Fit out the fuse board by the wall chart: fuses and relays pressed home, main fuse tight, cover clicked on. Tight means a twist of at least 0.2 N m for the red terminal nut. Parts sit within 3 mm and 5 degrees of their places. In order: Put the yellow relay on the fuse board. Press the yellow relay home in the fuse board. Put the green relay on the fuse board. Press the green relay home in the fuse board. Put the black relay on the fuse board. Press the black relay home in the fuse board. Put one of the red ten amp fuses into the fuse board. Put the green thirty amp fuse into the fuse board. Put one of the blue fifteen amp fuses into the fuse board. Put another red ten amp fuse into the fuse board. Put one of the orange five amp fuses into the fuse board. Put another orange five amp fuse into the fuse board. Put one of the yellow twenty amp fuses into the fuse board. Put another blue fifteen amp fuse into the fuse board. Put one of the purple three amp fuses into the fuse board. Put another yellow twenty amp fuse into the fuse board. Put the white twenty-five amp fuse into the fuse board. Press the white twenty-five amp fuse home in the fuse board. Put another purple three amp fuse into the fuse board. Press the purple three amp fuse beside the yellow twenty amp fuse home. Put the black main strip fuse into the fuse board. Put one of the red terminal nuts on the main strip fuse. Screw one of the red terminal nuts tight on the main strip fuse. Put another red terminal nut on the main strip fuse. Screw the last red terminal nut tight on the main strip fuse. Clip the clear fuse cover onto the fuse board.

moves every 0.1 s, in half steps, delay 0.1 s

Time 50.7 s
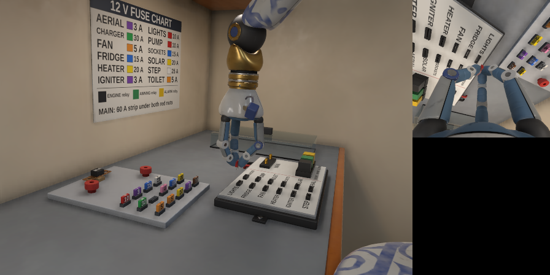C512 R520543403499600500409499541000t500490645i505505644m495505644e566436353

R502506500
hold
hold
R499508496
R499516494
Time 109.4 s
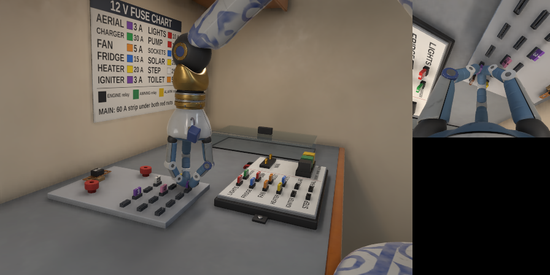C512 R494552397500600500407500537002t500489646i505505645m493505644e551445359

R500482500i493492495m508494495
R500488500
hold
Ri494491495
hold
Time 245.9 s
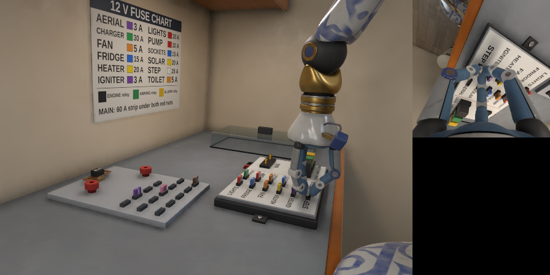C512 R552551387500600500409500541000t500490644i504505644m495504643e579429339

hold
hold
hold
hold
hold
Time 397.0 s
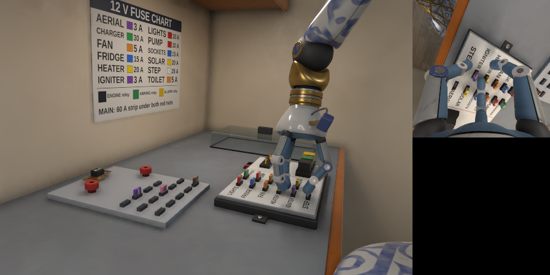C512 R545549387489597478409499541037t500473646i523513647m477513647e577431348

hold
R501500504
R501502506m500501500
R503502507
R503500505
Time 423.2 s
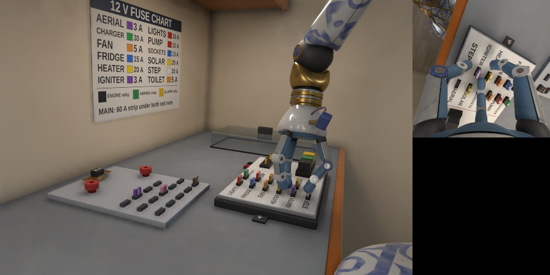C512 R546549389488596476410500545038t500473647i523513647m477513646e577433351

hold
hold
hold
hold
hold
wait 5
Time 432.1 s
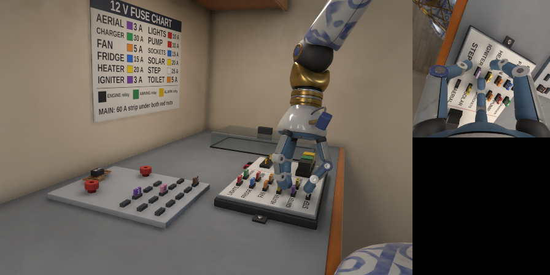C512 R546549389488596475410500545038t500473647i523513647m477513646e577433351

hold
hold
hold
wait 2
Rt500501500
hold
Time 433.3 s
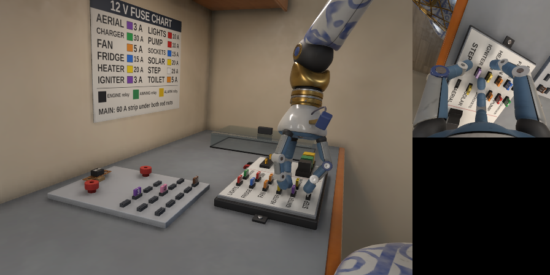C512 R546549389488596475410500545037t500473647i523513647m477513646e577433351

Rt500500499
hold
hold
hold
hold
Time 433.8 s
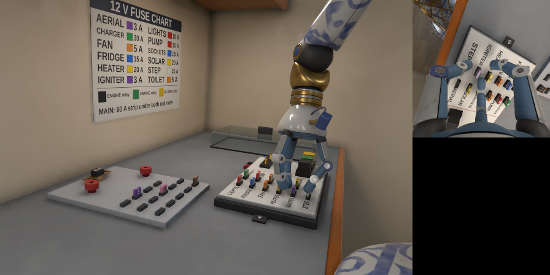C512 R546549389488596475410500545038t500473647i523513647m477513646e577433351

hold
hold
hold
hold
hold
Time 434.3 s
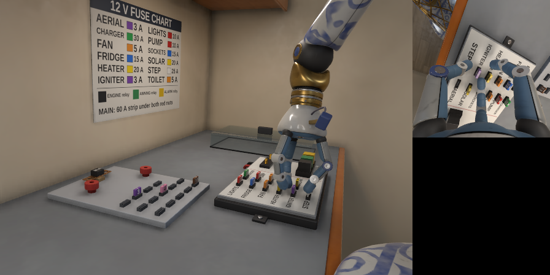C512 R546549389488596475410500545038t500473646i523513647m477513646e577433351

hold
hold
hold
hold
hold
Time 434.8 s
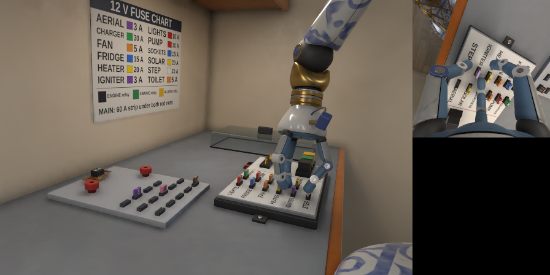C512 R546549389488596475410500545038t500473646i523513647m477513646e577433351

hold
hold
hold
hold
hold
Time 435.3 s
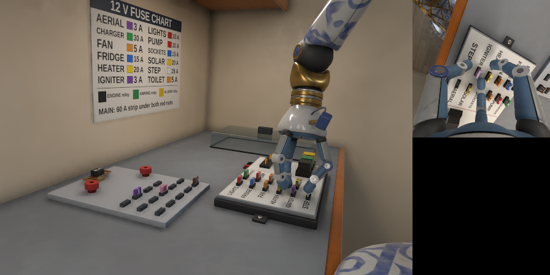C512 R546549389488596475410500545038t500473646i523513647m477513646e577433351

hold
Rt500500501
hold
hold
Rt500500499
hold
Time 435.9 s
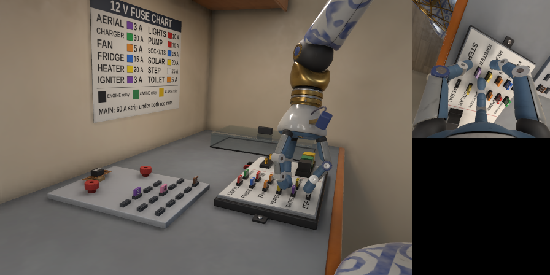C512 R546548389488596475410500545037t500473647i523513647m477513646e577433351

hold
hold
hold
hold
hold
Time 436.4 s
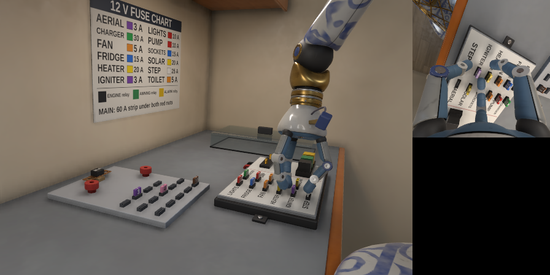C512 R546549389488596475410500545038t500473647i523513647m477513646e577433351

hold
hold
hold
hold
hold
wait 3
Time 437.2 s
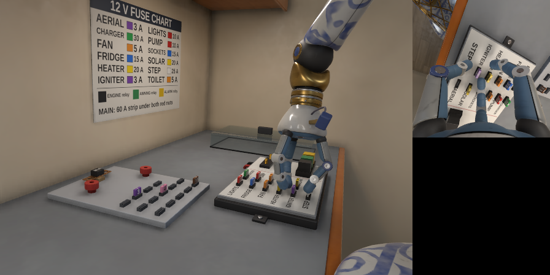C512 R546549389488596475410500545038t500473647i523513647m477513646e577433351

hold
hold
hold
Rt500500499
hold
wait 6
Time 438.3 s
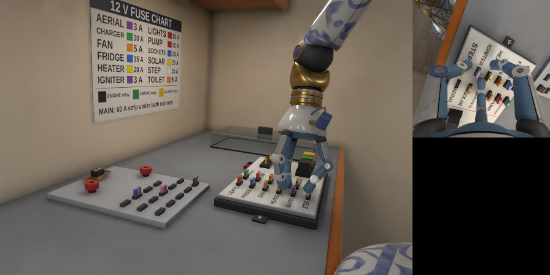C512 R546549389488596476411500545038t500473646i523513647m477513646e577433351

Rt500500501
hold
hold
hold
Rt500500499
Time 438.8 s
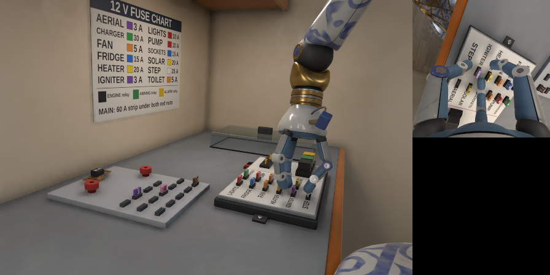C512 R546548389488596475410500545037t500473647i523513647m477513646e577433351

hold
hold
hold
hold
hold
hold
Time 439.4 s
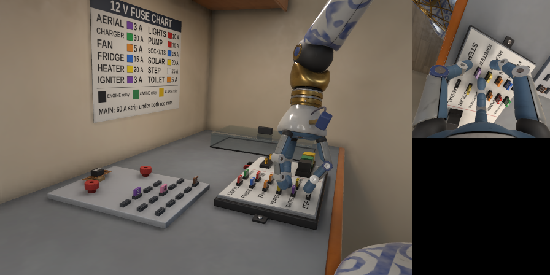C512 R546549389488596475410500545038t500473647i523513647m477513646e577433351

hold
hold
hold
hold
hold
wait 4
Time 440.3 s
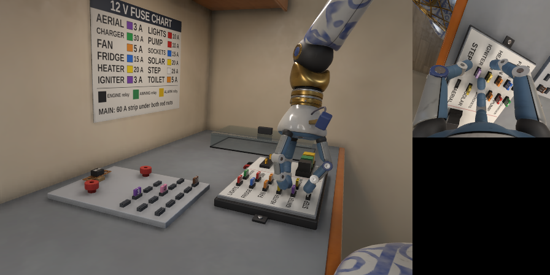C512 R546549389488596475410500545038t500473647i523513647m477513646e577433351

hold
hold
hold
hold
hold
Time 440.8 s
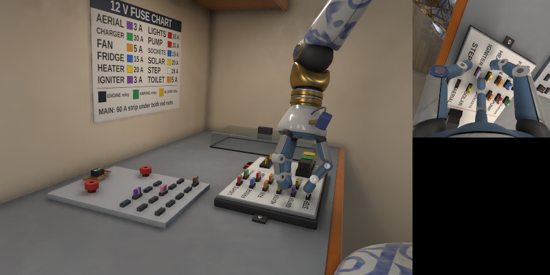C512 R546549389488596475410500545038t500473647i523513647m477513646e577433351

hold
hold
hold
hold
hold
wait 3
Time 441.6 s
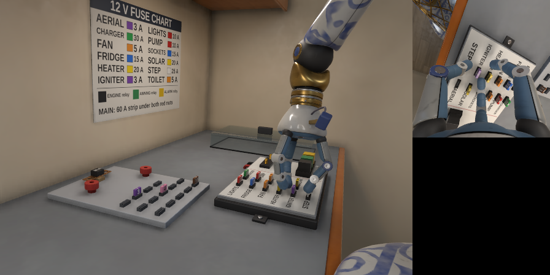C512 R546549389488596475410500545038t500473647i523513647m477513646e577433351

hold
R512502529
R510502522
R508502518
R505502513
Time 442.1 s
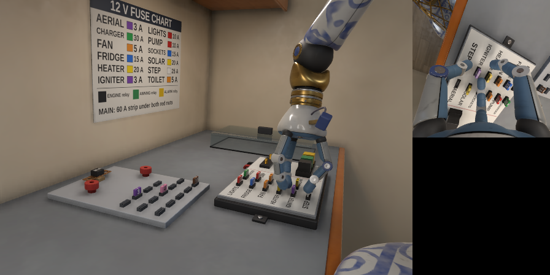C512 R546549389488596476410500544038t500473646i523513647m477513646e577432351

R502502509
R502500502
R500496498
R501492496
R503486497t500499501
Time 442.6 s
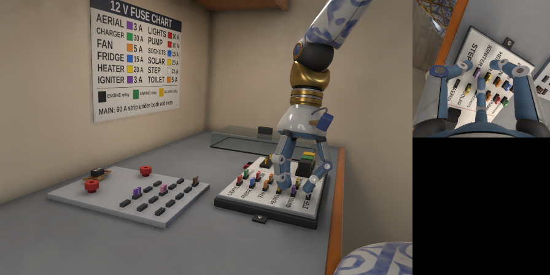C512 R545548388489597478409499542037t500474646i523513647m477513646e577432349

R507480495
R507480497
R505482497
R502490498
R502496500
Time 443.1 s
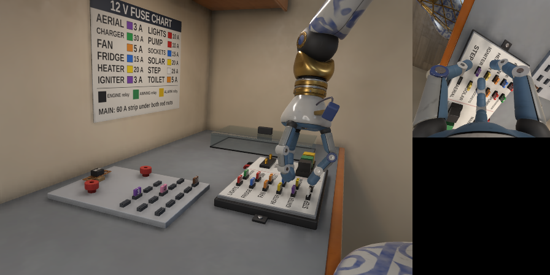C512 R546544387489597478409499541038t500473647i523513647m477513646e579430345

hold
hold
R502500500500500498500t500504500i498499500m502499500
R504502501502500498500t500509500i493496500m507496500
R506502499504500499500t500504499i495497499m504497499
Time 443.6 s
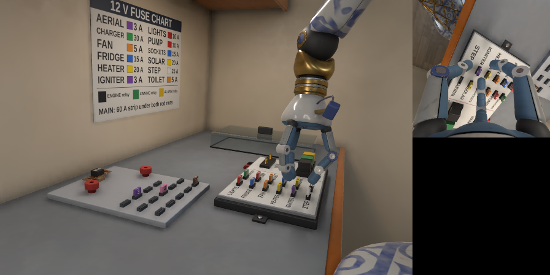C512 R547543387490597478409499541035t500475647i522513647m478513646e579430344

R508500500504500499500t500516492i479488489m520488489
R508500502505500497500t500504500i497499500m503498500
R508502502i500500502m500500502
R506502501502500498500t500496503i506503504m495503504
R506502501504500499500t500512494i484491491m516491491
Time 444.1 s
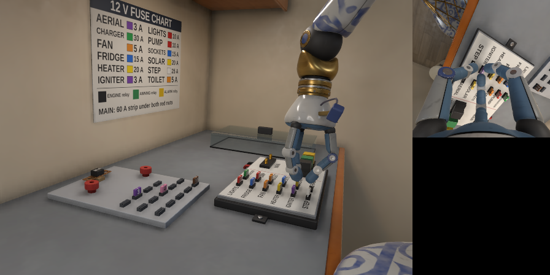C512 R549544388491598482409499541015t500484646i513508645m486508645e580430343

R508500500505500497500t500501500i500500501m500500501
R508500500505500497500t500505498i494496497m506497497
R506502501504500499500t500494503i507504504m493504504
R506502501504500499500m495503503
R508500502504500499500
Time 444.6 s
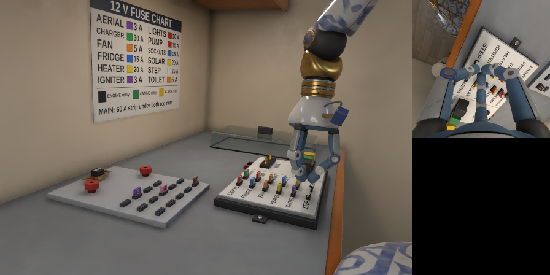C512 R551544388492599486409499541008t500487645i510505644m490506644e580429341

R506502499502500498500t500498501
R506506499502500498500
R504508501502500498500
R502508500502500498500
R500510500
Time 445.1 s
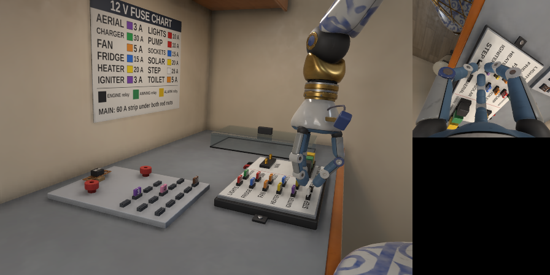C512 R552546388494599488409499541015t500484646i513507646m486508647e580429340

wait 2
R500500500
hold
Rm501500500
R500504500t500501500m501500500
R502510500m501500500
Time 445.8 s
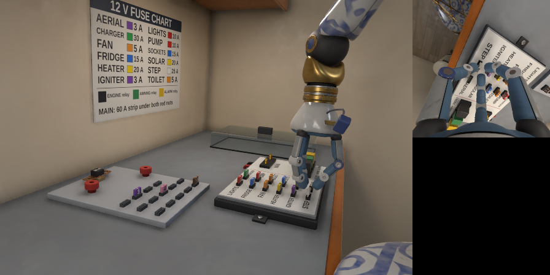C512 R552547388494599489409499541015t500484646i513507646m486508647e580429341

R502512500m499500500
R500512500m499500500
R500510500
R500506500
hold
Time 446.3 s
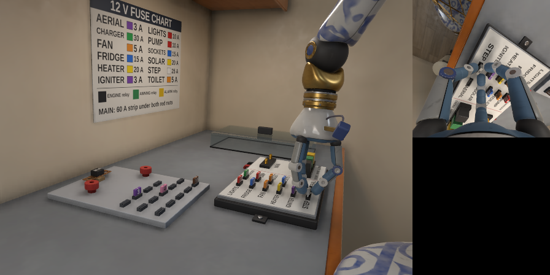C512 R552550388494599489409499541015t500485646i513507646m486508647e579430343

R500500500
hold
Rt500501500i499500500m501499500
R500500500t500505500i496498500m504498500
hold
Rt500505500i496498500m505498500
Rt500499500i501500500m505497500
Rt500504498i495497498m505497498
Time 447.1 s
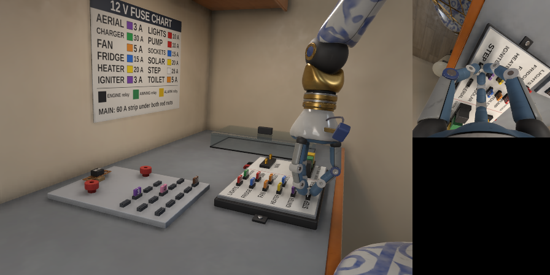C512 R553550388494599489409499541008t500488647i511507647m490506647e579430343

Rt500520488i477486483m522486483
Rt500533477i463478465m534479465
Rt500537469i462476455m536477456
Rt500533474i467478463m532479464
Rt500527481i472481473m529482472
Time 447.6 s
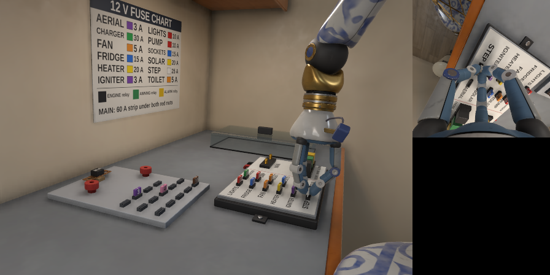C512 R553550388494599489409499541000t500490646i505505644m495505644e579430344

Rt500526483i473482475m527482474
hold
Rt500526482
hold
Rt500528480i471481472m529481471
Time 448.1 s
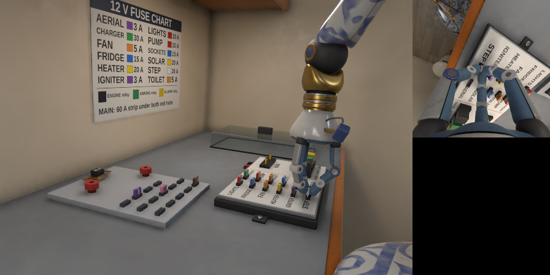C512 R553550388494599489409499541000t500490646i505506644m495505645e579430344

Rt500526482i473482474m527482473
hold
Rt500527481i472481473m528482472
Rt500526482i473482474m527482473
R500496502m527482474
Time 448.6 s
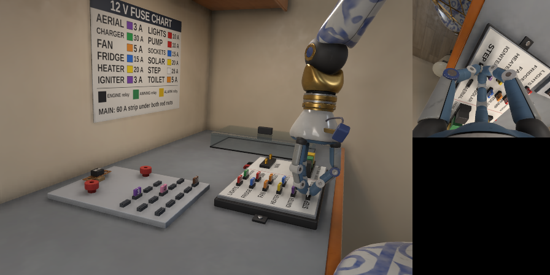C512 R553550388494599489409499541000t500490646i505506644m495505644e579430344

hold
Rt500528480i471481472m529481471
Rt500531476i468479466m532480465
Rt500534473i466477461m535478460
Rt500535471i464477458m536477457
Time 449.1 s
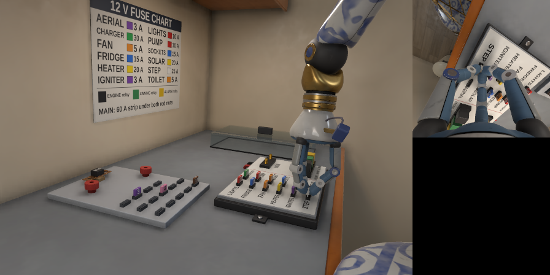C512 R553550388494599488409500541000t500491646i505506644m495505644e579430344

R501494504
R502494509
R504494511t500534472
R505492513
R505492515
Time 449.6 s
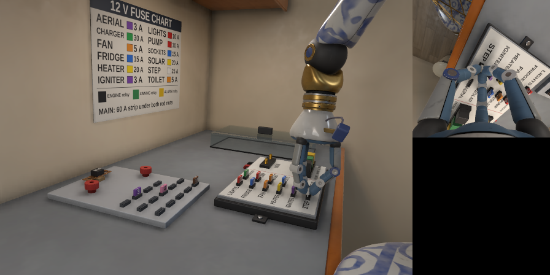C512 R553550389494599488409500541000t500491645i505506644m496505644e579430344

R504492517
Ri464477458
hold
hold
R506490518
hold
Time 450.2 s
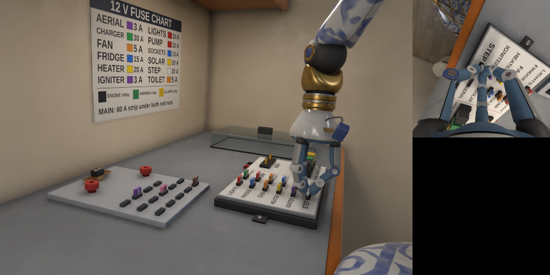C512 R553550389494599487409500541000t500491645i505506644m496505644e579430345

hold
hold
hold
hold
hold
hold
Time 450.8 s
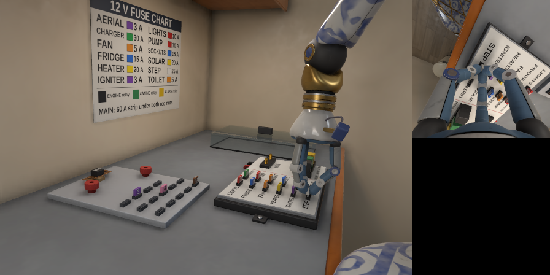C512 R553550389494599487409500541000t500491645i506506644m496505644e579430345

hold
hold
hold
hold
hold
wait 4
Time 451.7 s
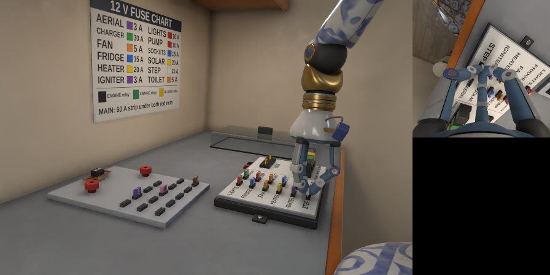C512 R553550389494599487409500541000t500491645i506506644m496505644e579430345

hold
hold
R506490518502500500500
hold
hold
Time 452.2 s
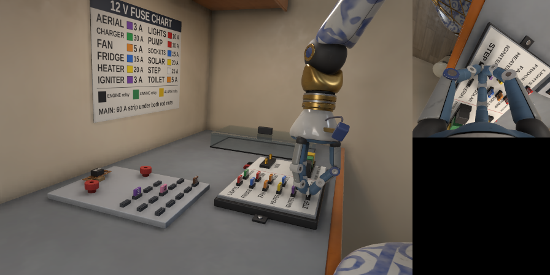C512 R553550389494599487409500541000t500491645i506506644m496505644e579430345

hold
hold
hold
hold
hold
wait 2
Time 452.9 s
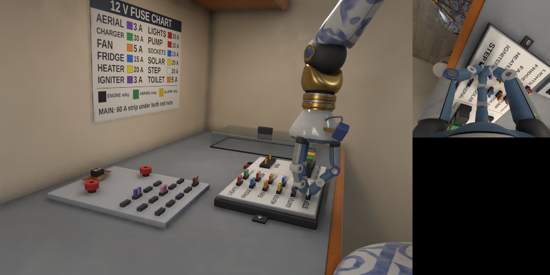C512 R553550389494599487409500541000t500491645i506506644m497505644e579430345

R506490518502500502500
hold
hold
hold
hold
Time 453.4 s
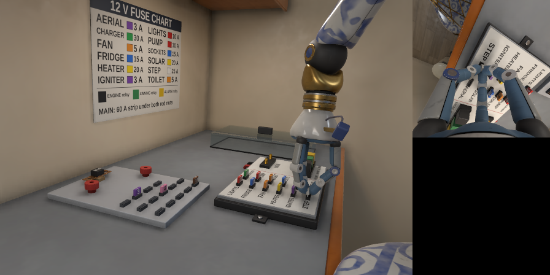C512 R553550389494599486409500541000t500491645i506506644m497505644e579430345

hold
hold
hold
hold
hold
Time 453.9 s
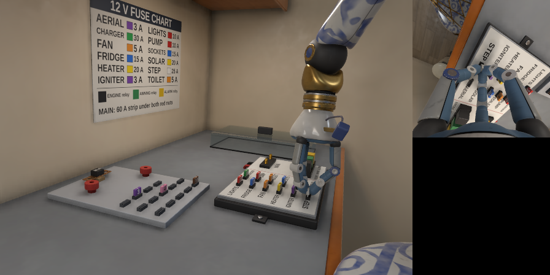C512 R553550389494599486409500541000t500491645i506506644m497505644e579430345

hold
hold
hold
hold
hold
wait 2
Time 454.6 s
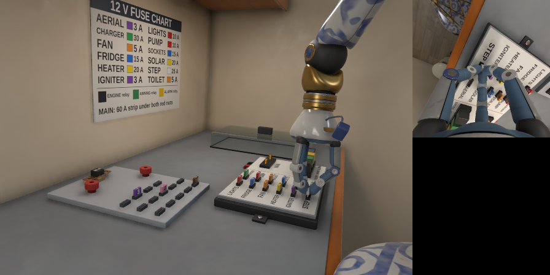C512 R553550389494599486409500541000t500491645i506506644m497505644e579430345

hold
hold
hold
hold
hold
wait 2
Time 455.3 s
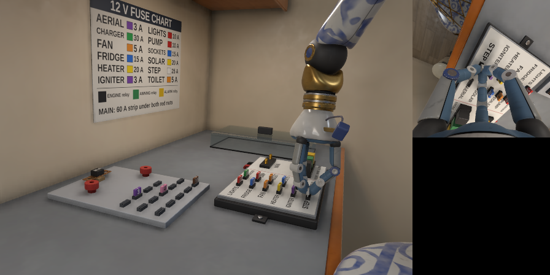C512 R553550389494599486409500541000t500491645i506506644m497505644e579430345

hold
hold
hold
hold
hold
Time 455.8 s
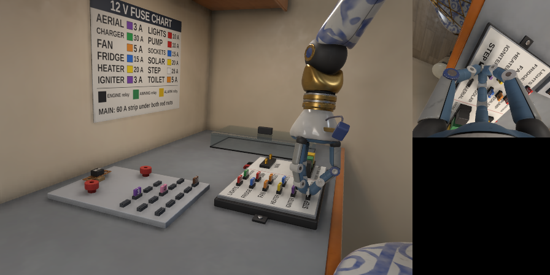C512 R553550389494599486409500541000t500491645i506506644m497505644e579430345

hold
hold
hold
hold
hold
R508492518502500500500
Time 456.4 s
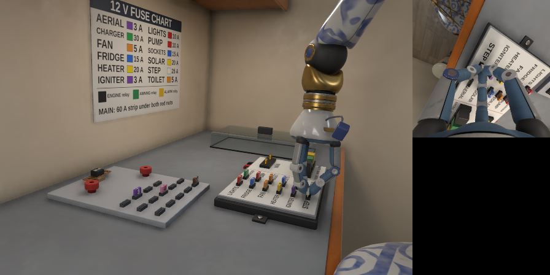C512 R553550389494599486409500541000t500491645i506506644m497505644e579430345

hold
hold
hold
hold
hold
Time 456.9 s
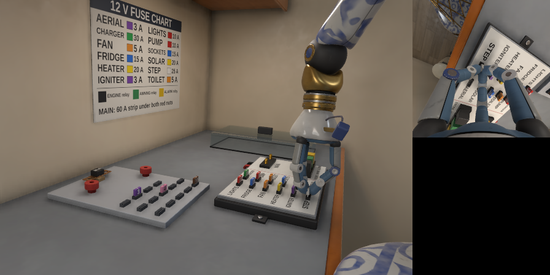C512 R553550389494599486409500541000t500491645i506506644m497505644e579430346

hold
hold
hold
hold
hold
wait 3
